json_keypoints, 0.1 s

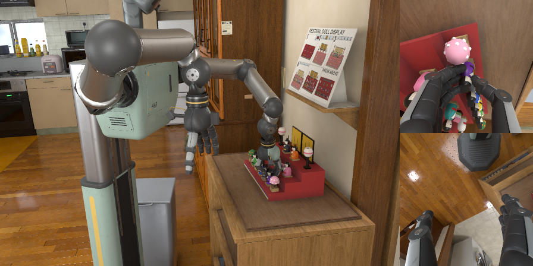R 337 -186 369, 0 0 -100, 0 100 0, 126, tips 0 -75 145, 23 74 147, 0 74 147, -23 74 147. L 435 363 96, 2 24 -97, -98 -20 -7, 16, tips 0 16 145, 23 -9 146, 0 -17 147, -23 -10 146. Base. Camera 675 -1021 727, -35 88 -30, 93 36 -4
{"right": {"points": [336.8, -185.9, 489.1, 336.5, -259.1, 369.2, 336.5, -113.0, 369.0], "thumb": [0.0, -75.3, 145.1], "index": [23.0, 73.6, 146.7], "middle": [0.0, 73.6, 146.7], "ring": [-23.0, 73.6, 146.7]}, "left": {"points": [432.5, 333.3, 212.3, 417.3, 359.0, 94.7, 452.8, 366.2, 97.3], "thumb": [0.0, 16.5, 144.8], "index": [23.0, -9.0, 145.7], "middle": [0.0, -17.5, 146.7], "ring": [-23.0, -10.5, 145.5]}, "base": [0.0, 0.0, 0.000]}

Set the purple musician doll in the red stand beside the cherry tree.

{"right": {"points": [337.0, -186.2, 489.3, 336.9, -259.4, 369.3, 336.9, -113.3, 369.2]}, "left": {"points": [432.0, 327.8, 210.2, 424.7, 358.8, 94.0, 445.6, 362.9, 95.8], "thumb": [0.0, 11.3, 143.1], "index": [23.0, -9.5, 145.6], "middle": [0.0, -10.4, 144.4], "ring": [-23.0, -11.2, 145.4]}}
